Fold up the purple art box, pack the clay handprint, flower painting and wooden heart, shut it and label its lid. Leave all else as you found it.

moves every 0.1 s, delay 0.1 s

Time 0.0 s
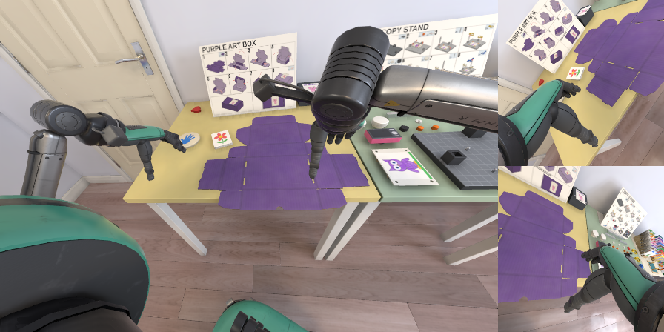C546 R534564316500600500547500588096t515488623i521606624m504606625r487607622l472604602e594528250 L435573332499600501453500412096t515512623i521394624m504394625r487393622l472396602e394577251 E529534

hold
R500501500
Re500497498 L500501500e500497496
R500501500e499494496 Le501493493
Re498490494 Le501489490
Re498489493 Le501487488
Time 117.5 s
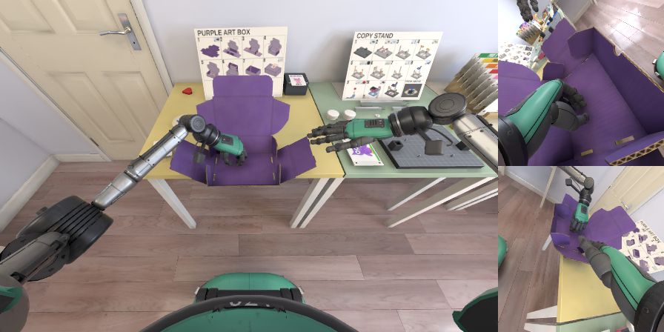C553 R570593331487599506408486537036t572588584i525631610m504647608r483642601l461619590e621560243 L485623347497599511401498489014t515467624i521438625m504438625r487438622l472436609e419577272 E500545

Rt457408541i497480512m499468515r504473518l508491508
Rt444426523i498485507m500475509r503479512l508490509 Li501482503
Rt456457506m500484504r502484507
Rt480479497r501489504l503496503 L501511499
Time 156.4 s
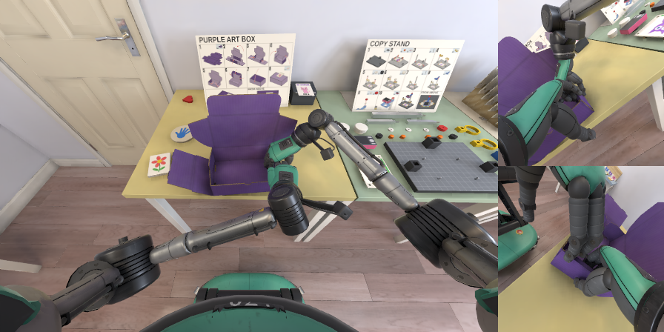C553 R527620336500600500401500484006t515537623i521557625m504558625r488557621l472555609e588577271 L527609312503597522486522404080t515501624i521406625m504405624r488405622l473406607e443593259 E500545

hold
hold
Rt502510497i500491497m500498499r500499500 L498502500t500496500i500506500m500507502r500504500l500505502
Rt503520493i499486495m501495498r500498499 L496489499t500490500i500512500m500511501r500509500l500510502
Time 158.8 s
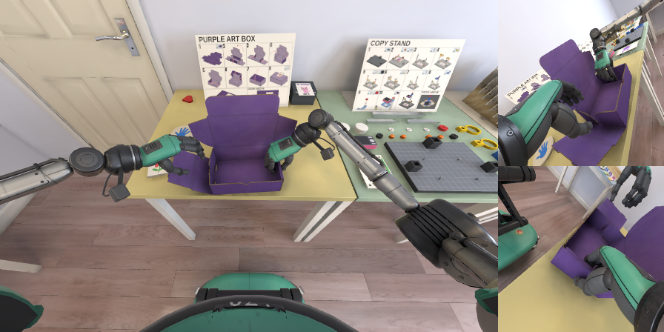C553 R527620336500600500401500483003t515538623i517557625m504556624r488555620l473553608e588577270 L456595324539588526431547445050t515486624i521421625m504420625r488420622l473418609e374540234 E500545

L484503497502504499500e498493494
L487502497501503499500
L488503497501502499500
L487503497501502499500
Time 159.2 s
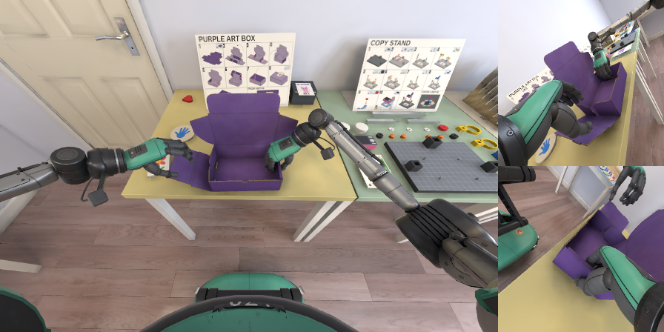C553 R527620336500600500401500483003t514538623i516557625m504556625r488555620l473552608e588577270 L449596322542587526428549450050t515486624i521421625m504420625r488420622l473418609e374537232 E500545

L487503497501503500500
L488503497501503499500
L487503497501502499500
L486503497501502499500e499502495
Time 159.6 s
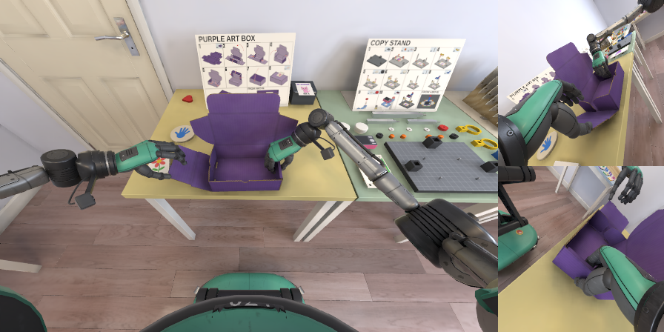C553 R527620336500600500401500483003t515538623i516557625m504556625r488555620l473552608e588577270 L444598321544586526427551454050t515486624i521421625m504420625r488420622l473418609e373534231 E500545

Rt503526488i503479491 L481504496501503499500e499506493
L475506494501504499500e500511489
L472507494502505499500e501516487
Rt499527488i497480491r499499500 L474506494502505499500e502518487
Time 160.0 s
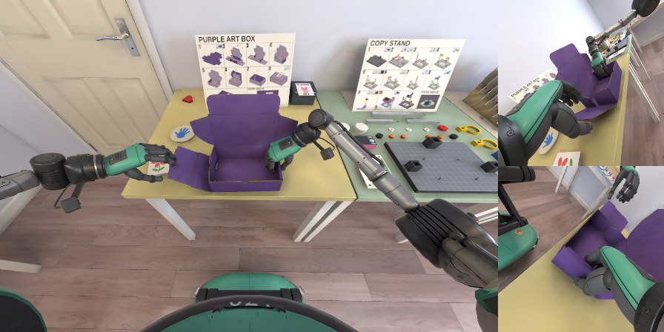C553 R527620336500600500401500484004t517537624i524556626m504556625r488555620l473553609e588577270 L436599320547585524426553459050t515486624i521421625m504420625r488420622l473418609e374538227 E500545

L481505495501504499500e502514492
L491502498
L498500499500501500500
hold
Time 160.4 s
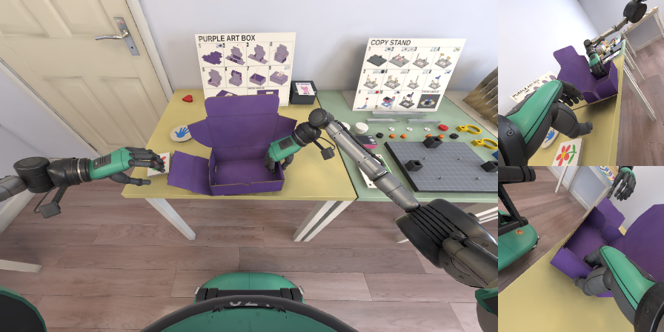C553 R527620336500600500401500483004t516538624i521556626m504556625r487555621l473553609e588577270 L430601318549584524424554463050t515486624i521421625m504420625r488420622l473418609e374542225 E500545

Rr501497499l501499500
hold
L498504502501501499500e501505503
L496510505502503497500e504517506
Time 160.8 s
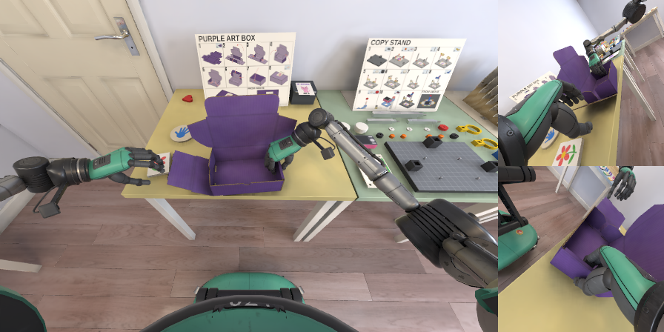C553 R527620336500600500401500483004t516538624i521556626m504556625r488555621l473553609e588577270 L429601318549584524424554464050t515486624i521421625m504420625r488420622l473418609e374543225 E500545

L494515508502504495500e509533507
L495517508502505494500e513541506
L495517507502505494500e516540507
L497519508502504494500e518539510
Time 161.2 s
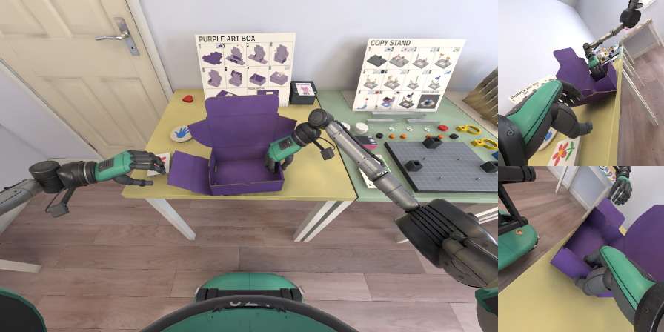C553 R527620336500600500401500483004t516538624i521556626m504556625r488555621l473553609e588577270 L427608321557579523427562471050t515486624i521421625m504420625r488420622l473418609e379558228 E500545

L503522509503504494500e522539513
L512518507502504496500e520531512
L518504506501502498500e511515506
L521492503500501500500e502502501
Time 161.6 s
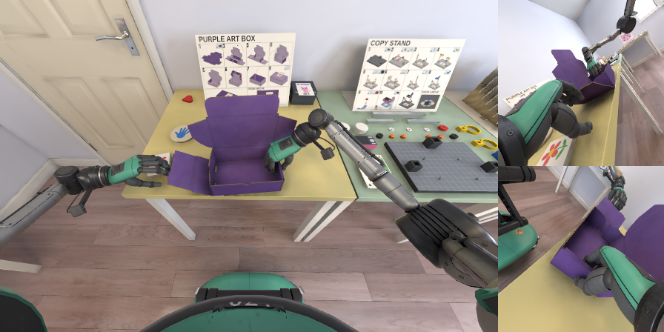C553 R527620336500600500401500483004t516538624i521556626m504556625r488555621l473553609e588577270 L431614324563574522430567476050t515486624i521421625m504421625r488420622l473418609e387570232 E500545

L522484502500502500500e497497501
L521481502500503501500
L521481503500503502500
Rt499527487i498480490m500496498l501499499 L523481503499503503500
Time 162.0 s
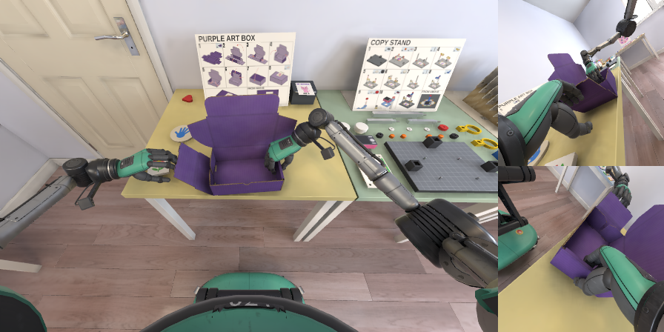C553 R527620336500600500401500483004t516538624i521556626m504556625r488555621l473553609e588577270 L440607325563575519428566478050t515486624i521421625m504421625r488420622l473418609e386568234 E500545

L524483503498504505500
L525485503498504507500
L526486503499504508500
L527488503499504509500
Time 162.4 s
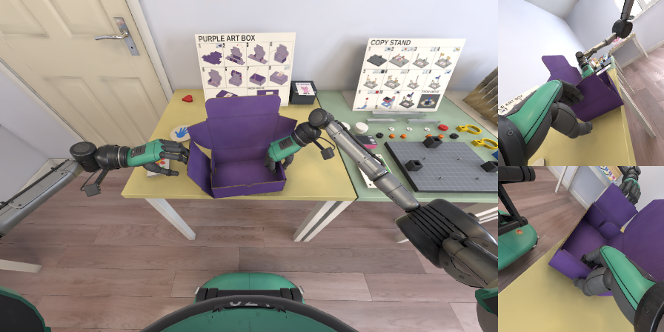C553 R527620336500600500401500484004t517536624i527554625m504555624r488554621l474553608e588577270 L450601326556581514421558481050t515486624i521421625m504421625r488420622l473418609e385566238 E500545

L528490504498504509500
Rt498529487m500498499l501500500 L529494504498504509500
L530498503498504510500e507498522
L529503503498504510500e508499522
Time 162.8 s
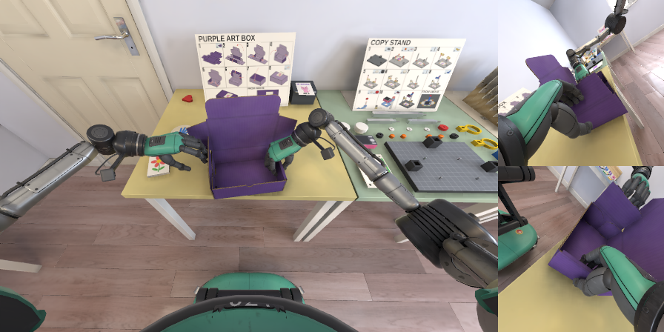C553 R527620336501600500401501484004t517536624i527554625m504555624r488555621l475554609e588577270 L462599328545589508413546484049t515486624i521421625m504421625r488420622l473418609e387565247 E500545

Ri492481491r500497499 L527509503499504509500
L524515503499504510500
L520519503499503512500i500497501
Ri496482491r501496498l500499500 L515519503498503514500i500496501m500497501
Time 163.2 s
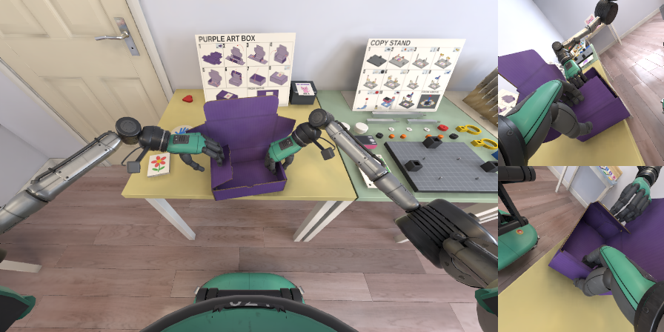C553 R527620336501600500401501483004t515536624i522554625m504556624r487555621l474555609e588577270 L471605329532595504406532488048t515486624i521422625m504422625r488420622l473418609e392567256 E500545

L510517503498503516500
L506514504499502518500i500500499
Rt500529487i495481490 L504512505499502519500i500501500
L502508504499501515500i500501500
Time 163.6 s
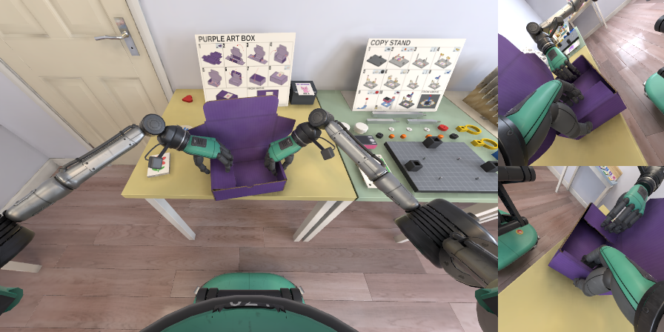C553 R527620336501600500401501484004t515536624i524554625m504556624r488555621l474555609e588577270 L473611330508600501401508491051t515486624i521420625m504419625r488420622l473418609e397566264 E500545

L500504502499500508500
Rt502529487i499483492l501498499
hold
hold
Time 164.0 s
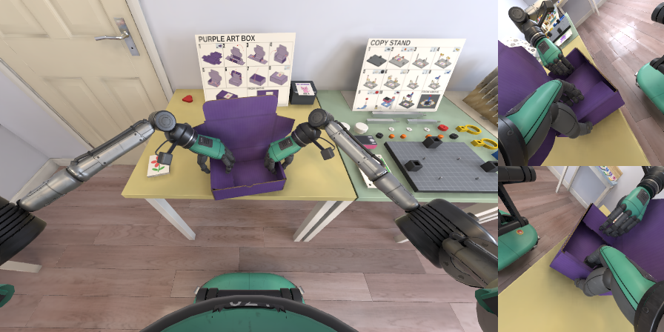C553 R527620336501600500401501483004t513536624i518555625m504556625r488556621l473555609e588577270 L473612331501600500400501491051t515485624i521420626m504419625r488420622l473418609e399566266 E500545

Rt504529487i501484493 Lm499501500
L500502500t500495500m499500500r500505500l500505500
L499505500500501500500m500501500
L498508500500502501500m501500500r500505500
L498509500t500496500r500506500l500505500
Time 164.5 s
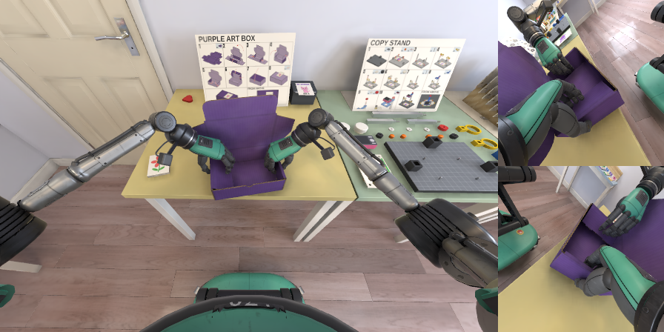C553 R527620336501600500401500483004t513537624i517555625m504556625r488556621l473555609e588577270 L473613331501600500400501491047t515482624i521421626m504419625r488424622l473422609e399566266 E500545

Rt505529487m500497499l500498499 L498508500r500506500
L497508500500501500500t500497500r500506500l500505500
L496507500500502500500t500496500i500503500m500502500r500498500l500498500
L496507500t500494499i500505499m500503499
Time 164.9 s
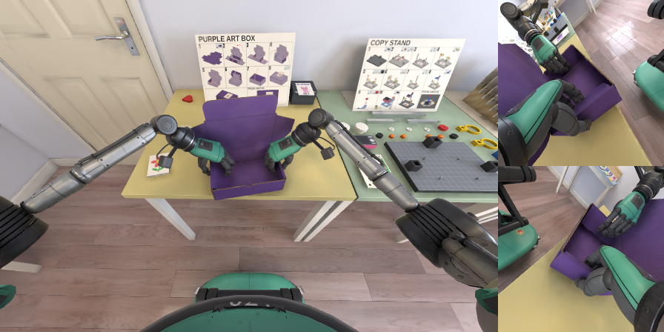C553 R527620336500600500401500483004t513537624i517555625m504556625r488556621l472555609e588577270 L472616331500600500400500494043t515478624i521421626m504420625r488430622l473427609e399567266 E500545

L497506500500501500500i500505499r500497500l500498500
L496505500500501500500t500495499i500505499m500503499r500501499l500501500
L496505500500502500500i500504500m500502500
L496505500i500504500
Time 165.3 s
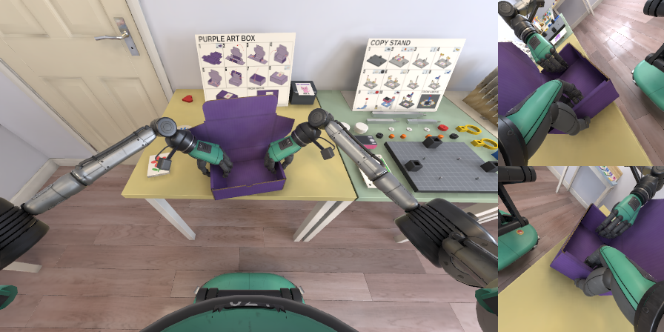C553 R527620336500600500401500483004t513537624i517555625m504556625r488556621l472555609e588577270 L470618331500600500400500496034t516473623i521424625m504423624r488428621l472426609e399567265 E500545

L497504500t500498500i500504500m500502500l500501500
Rt506529487l500498500 L497503500500501500500i500504500l500502500
L497502500t500498500m500502500
L498502500t500498500i500504500l500502500
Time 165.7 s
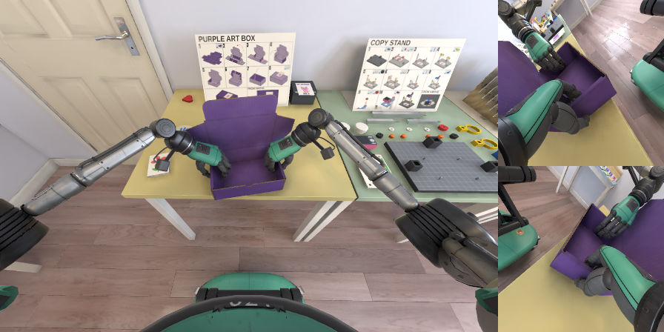C553 R527620336500600500401500483004t513537624i517555625m504556625r488556621l471555609e588577270 L469619331500600500400500497030t516471623i521426625m504425625r488428621l472427609e399567265 E500545

Rm501498500l501497499 Lt500496499i500505499m500502500l500502500
R500500500500500500500 L500500500t500495499i500506499m500503500
Lt500495499i500507499l500502500
Lt500495499m500503500
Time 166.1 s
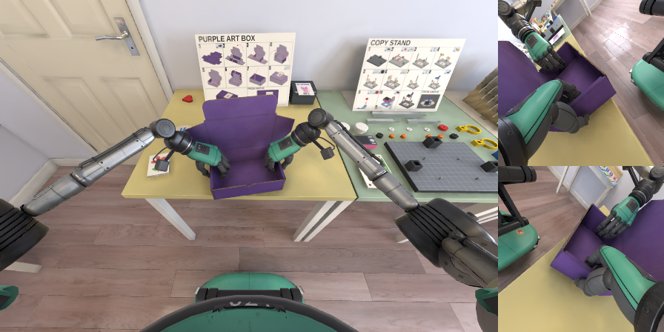C553 R527620336501600500402501482004t513537624i517555625m504557626r488556621l472555609e588577270 L469620331500600500400500497024t516467623i521428625m505428625r488428621l472430609e399567265 E500545

Lt500494498i500508499r500501500
Lt501492498i500508499m500503500l500501500
Lt501491498i500509499l500501500
Rt507528487m500497498 L499501499t501490497i500510498m500503499r500501500
L498502498500501500500t501488496i500511498m500504499l500502500
L498502498t501487496i500512498r500501500
Lt501486496m500504499r500501500
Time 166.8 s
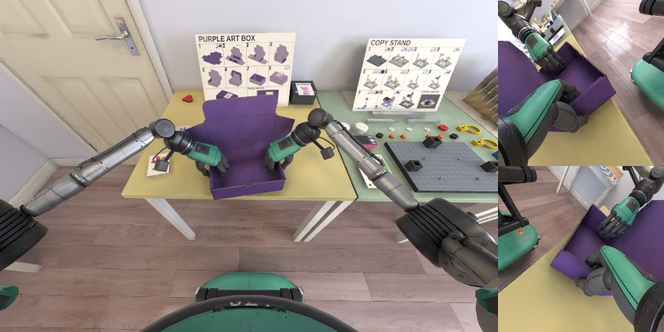C553 R527620336501600500402501482004t513537624i517555625m504557625r488556621l472555609e588577270 L469620331501600500400501498022t516466623i521428625m504430625r488430621l472431609e399567265 E500545

Lt501486495i499513497m500504499r500502500
L499502499t501485495i499514497m500505499
Lt501484494
Lt502483494i500515497r500502500
hold
Lt502481493i500516496m500506498r500502500
hold
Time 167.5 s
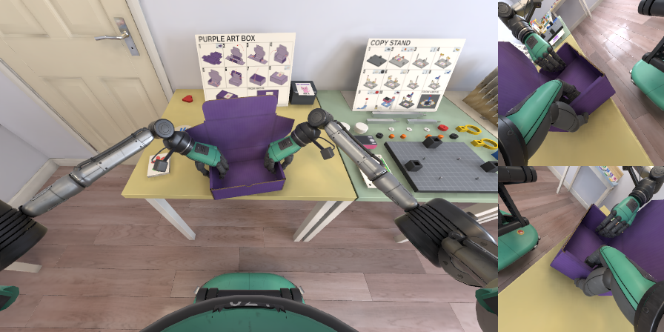C553 R527620336501600500402501482004t514537624i517555625m504557625r488556621l472555609e588577271 L469619331501600500400501498020t516465623i521429626m504430625r488433621l472432609e399567265 E500545

Lt502480491i500518495r500502500
Lt502478491m500507498r500503500
hold
Lt502477490i500519495r500503499
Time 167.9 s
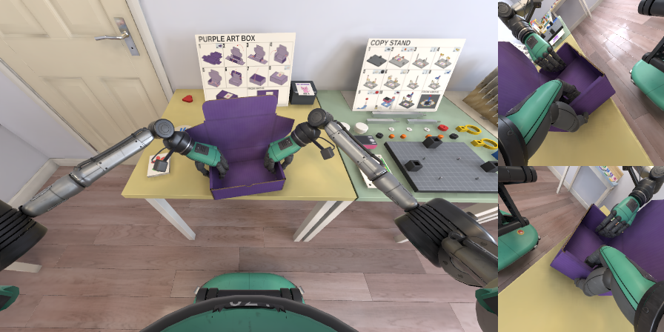C553 R527620336501600500402501482004t514537624i517555625m504557625r488556621l472555609e588577271 L469620331501600500400501498020t516465623i521429625m504431625r488434621l472432609e399567265 E500545

hold
hold
hold
hold
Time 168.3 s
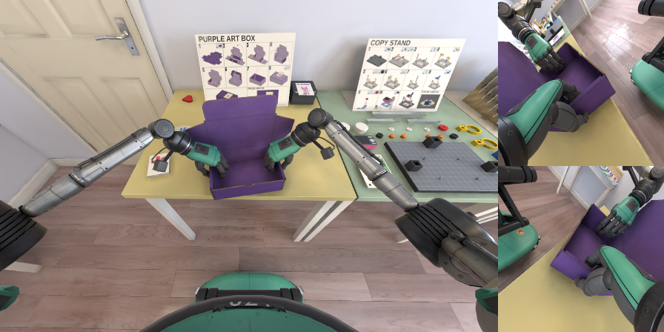C553 R527620336501600500402501482004t514537624i517555625m504557625r488556621l472555609e588577271 L469620331501600500400501498019t516464623i521429625m504431625r488435621l472432609e399567265 E500545

hold
hold
hold
hold
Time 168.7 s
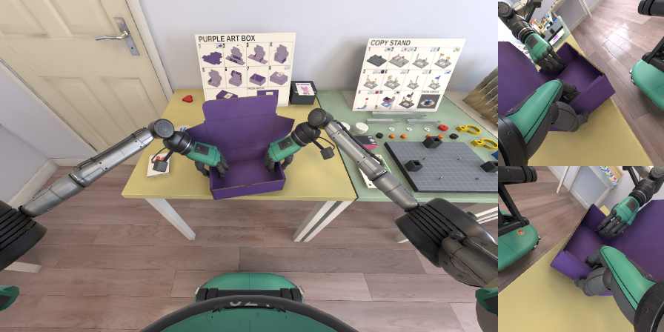C553 R527620336501600500402501482004t514537624i517555625m504557625r488556621l472555609e588577271 L468620331501600500400501498018t516464622i521430625m504432625r488435621l472432609e399567265 E500545

Rt508528487i502482492m499498499r500494497l501497499
hold
hold
hold
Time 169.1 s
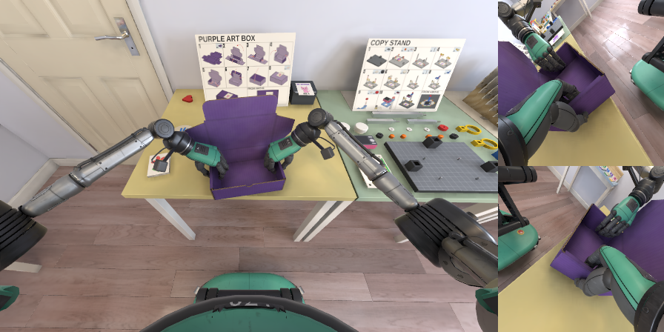C553 R527620336501600500402501482004t514537624i516555625m503557625r487555621l472555609e588577271 L468620331501600500400501498017t516464622i521431625m504432624r488435621l472432609e399567265 E500545

Lt503476489i499520494m500507498l500503500
hold
hold
hold
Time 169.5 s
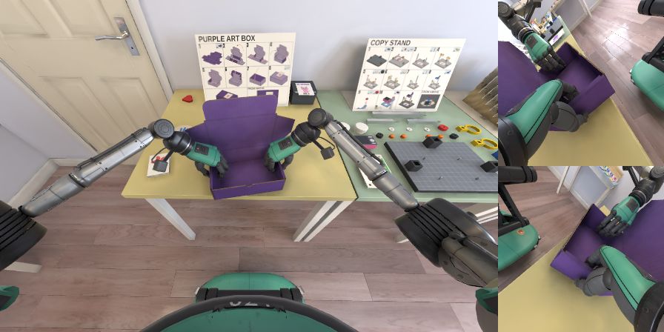C553 R527620336501600500402501482004t514537624i517555625m503557625r487555620l472555609e588577271 L468620331501600500400501498015t515463622i521432625m504434624r488436620l472435609e399567265 E500545

hold
hold
Rm500499500r501495498l500497499
Lt503476490m500505499r500501500l500501500
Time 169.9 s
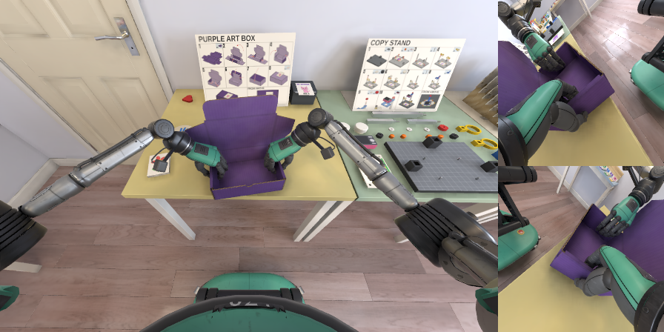C553 R527620336501600500402501482004t514537624i517555625m503557625r487555620l472555609e588577271 L468620330501600500400501498013t515462622i521434625m504435624r488437620l472435609e399567264 E500545

hold
hold
Lt504476489i499518495m500506498r500501500l500501500
hold
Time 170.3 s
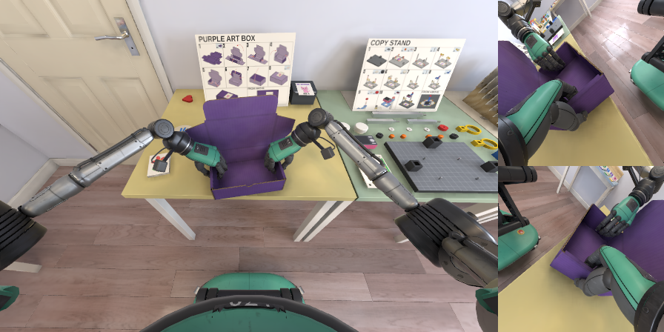C553 R527620336501600500402501482004t514537624i517555625m503557625r488555620l471554609e588577271 L468620331500600500400500498010t515461622i521435624m504436624r488438620l472436609e398567264 E500545

hold
Lt504476489r500501500l501501500
hold
hold
